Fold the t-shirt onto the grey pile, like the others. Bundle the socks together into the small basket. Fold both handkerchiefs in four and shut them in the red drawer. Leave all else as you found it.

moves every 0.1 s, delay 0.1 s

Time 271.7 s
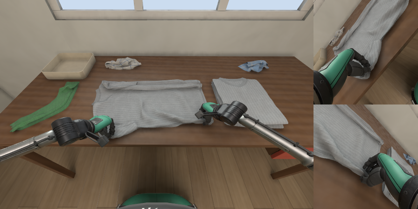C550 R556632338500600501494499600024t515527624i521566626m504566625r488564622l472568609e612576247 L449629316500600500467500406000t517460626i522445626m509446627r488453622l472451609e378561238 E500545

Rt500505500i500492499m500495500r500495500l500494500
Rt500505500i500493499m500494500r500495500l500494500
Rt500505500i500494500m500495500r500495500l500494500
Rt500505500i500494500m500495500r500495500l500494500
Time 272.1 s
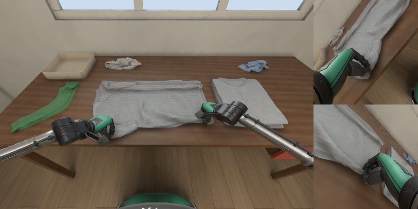C550 R556632338500600501494499600011t515533625i521558626m504559625r488558622l472560609e612576247 L449629316500600500467500406000t517460626i522445626m509446627r488453622l472451609e378561238 E500545

Rt499505500i500494500m500495500r500495500l501494500
Rt499506500i500493499m500494500r500495500l501494500
Rt500507500i500497499m500494500r500495500l500494500
Rt500509499m500494499r500495500
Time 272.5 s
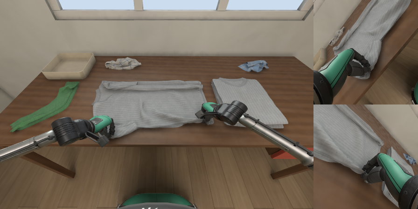C550 R556632338500600501494499600003t515536625i521554627m504554626r488552622l472553610e612576247 L449629316500600500467500406000t517460626i522445626m509446627r488453622l472451609e378561238 E500545

Rt500510497i500494498m501497498
Rt501521493i499487496m501494497
R500503499t503530487i498481493m501491496
Rt503534484i497480491m501490495
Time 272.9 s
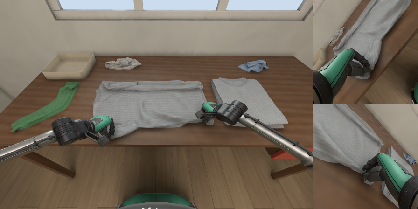C550 R556632338500600501494499600001t515537626i522554627m504553626r487548622l472549610e612576247 L449629316500600500467500406000t517460626i522445626m509446627r488453622l472451609e378561238 E500545

hold
Ri497481492m501490495
hold
hold
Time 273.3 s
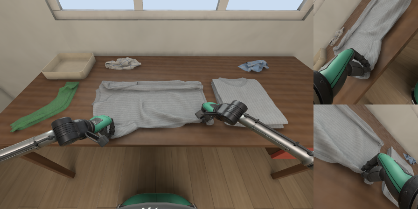C550 R556632338500600501494499600000t516538626i524552626m504553626r487547622l472549610e612576247 L449629316500600500467500406000t517460626i522445626m509446627r488453622l472451609e378561238 E500545

hold
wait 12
R501498500
R501495501
R501489502
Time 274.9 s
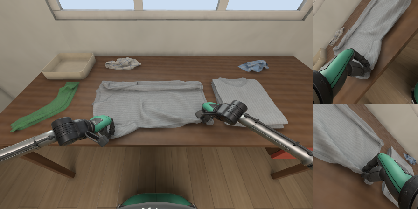C550 R556632337500600500494500600000t515538626i521552626m504553626r487547622l472549610e612576247 L449629316500600500467500406000t517460626i522445626m509446627r488453622l472451609e378561238 E500545

R502484503
R502481503
R501481503
R501481503
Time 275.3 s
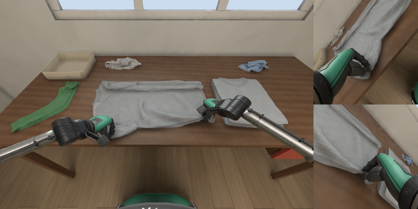C550 R557626338500600500494500600000t514538626i521552626m504553626r487547622l472549610e613574248 L449629316500600500467500406000t517460626i522445626m509446627r488453622l472451609e378561238 E500545

R501482503
R501482503
R501482503
R501485503
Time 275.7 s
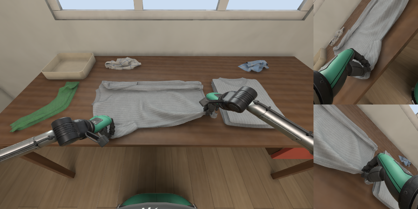C550 R557618340500600500494500600000t514538626i521552626m504553626r487547622l472549610e614572250 L449629316500600500467500406000t517460626i522445626m509446627r488453622l472451609e378561238 E500545

R501489502
hold
hold
hold
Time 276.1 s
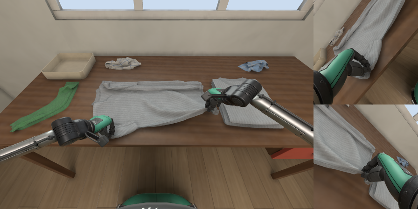C550 R558613341500600500494500600000t514538626i521552626m504553626r487547622l472549610e614571251 L449629316500600500467500406000t517460626i522445626m509446627r488453622l472451609e378561238 E500545

hold
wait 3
L499495501500499500500
R501500501 L498489502
L498484505500498500500
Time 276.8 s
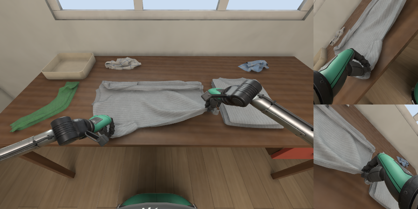C550 R558613341500600500494500600000t514538626i521552626m504553626r487547622l472549610e614571251 L448628316500600500467500405000t517460626i522445626m509446627r488453622l472451609e378560238 E500545

R501500502 L497481507500497500500
R501500502 L496479508500496500500
R501501502 L496480509500496500500
R501501502 L497482511500496500500
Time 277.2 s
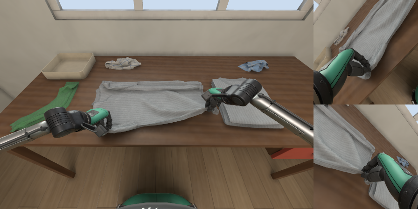C550 R558614342500600500494500600000t514538626i521552626m504553626r487547622l472549610e614571251 L447620319500600500472500404000t517460626i522445626m509445627r488453622l472451609e377558239 E500545

R501500502 L497484511500497500500
R501500502 L496484513500497500500
R501500503 L496485514500497500500
R500501503 L497486516500497500500
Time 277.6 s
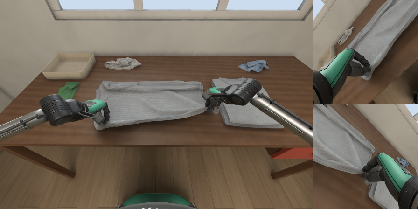C550 R558614343500600500494500600000t514538626i521552626m504553626r487547622l472549610e614571251 L445613324500600500477500403000t517460626i522445626m509445627r488453622l472451609e378558241 E500545

R500501503 L497487517500497500500
R501501503 L496488519500497500500
R501500503 L496490519500497500500
R500500502 L497492517
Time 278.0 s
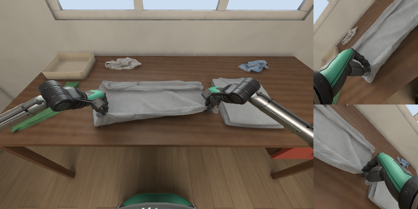C550 R559614344500600500494500600000t514538626i521552626m504553626r487547622l472549610e613572252 L444608332500600500481500402000t517460626i522445626m509445627r488453622l472451609e380560246 E500545

R500501501 L498494512501498500500
L499497506
hold
hold
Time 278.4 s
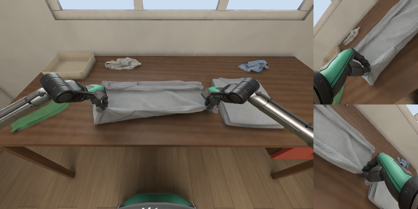C550 R559615345500600500494500600000t514538626i521552626m504553626r487547622l472549610e613572253 L443606337500600500483500401000t517460626i522445626m509445627r488453622l472451609e382563249 E500545

hold
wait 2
R501501499 L501500504
R501503499 L501500508
R500505499 L501500512
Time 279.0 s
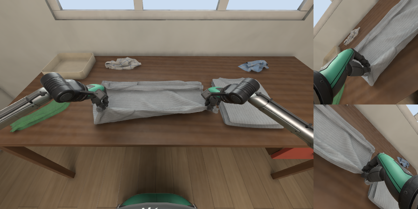C550 R559615344500600500494500600000t514538626i521552626m504553626r487547622l472549610e613572253 L444606338500600500483500401000t517460626i522445626m509445627r488453622l472451609e382563249 E500545

R500507498 L502501515
R500507499 L502502517
R500506500 L502503516
R500505501499500500500 L502503516499500500500
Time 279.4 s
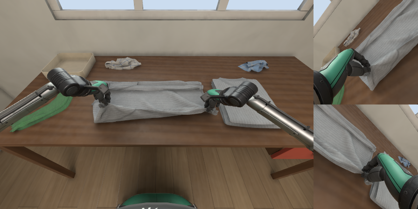C550 R559618344500600500494500600000t514538626i521552626m504553626r487547622l472549610e613573252 L444607344500600500483500401000t517460626i522445626m509445627r488453622l472451609e385566254 E500545

R500504502497500500500 L503504516498501501500
R500503505496500500500 L503505516497501501500
R501503507496501500500 L503506516496501501500
R501502509496501500500 L503508515496501500500
